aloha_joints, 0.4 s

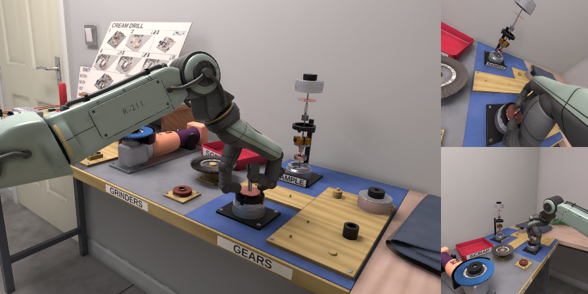R joints 21 -1 112 -13 -76 21, 522 -202 38, 0 0 -100, 73 -68 0, 19, tips 22 30 129, 23 82 131, 8 52 82, -14 50 72. Torso joints 746. Base. Camera -44 -458 324, 83 48 -30, 51 -86 5
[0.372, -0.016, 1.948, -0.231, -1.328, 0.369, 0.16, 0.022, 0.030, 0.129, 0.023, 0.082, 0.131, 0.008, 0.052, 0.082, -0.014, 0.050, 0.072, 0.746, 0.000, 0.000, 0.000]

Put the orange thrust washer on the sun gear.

[0.371, -0.016, 1.949, -0.231, -1.327, 0.370, 0.16, 0.022, 0.029, 0.129, 0.023, 0.083, 0.131, 0.008, 0.052, 0.082, -0.014, 0.050, 0.072, 0.746, 0.000, 0.000, 0.000]
